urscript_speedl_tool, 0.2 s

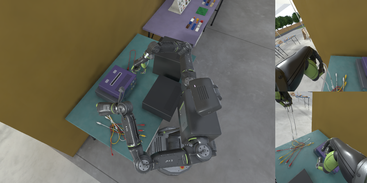R 6 978 729, 1 91 -42, -100 2 2, 11, tips 17 28 106, 18 66 107, 6 44 74, -10 40 66, -22 39 59. L -213 924 436, -23 91 34, 97 23 6, 0, tips 17 -38 107, 19 -51 108, 7 -46 63, -10 -43 55, -22 -42 51. Base. Camera 1391, 0 86 51, 100 0 0

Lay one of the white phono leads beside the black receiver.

speedl(in_tool([-0.001, -0.008, -0.003, 0.00, 0.00, 0.00]), a=5) # right
rq_move(225) # right
set_thumb([0.000, 0.000, 0.000]) # right
set_index([0.000, 0.000, 0.000]) # right
set_middle([0.000, 0.000, 0.000]) # right
set_ring([0.000, 0.000, 0.000]) # right
set_little([0.000, 0.000, 0.000]) # right
speedl(in_tool([0.004, 0.007, -0.005, 0.00, 0.00, 0.00]), a=5) # left
rq_move(255) # left
set_thumb([0.000, 0.000, 0.000]) # left
set_index([0.000, 0.000, 0.000]) # left
set_middle([0.000, 0.000, 0.000]) # left
set_ring([0.000, 0.000, 0.000]) # left
set_little([0.000, 0.000, 0.000]) # left
set_base([-0.148, -0.047, -0.24])
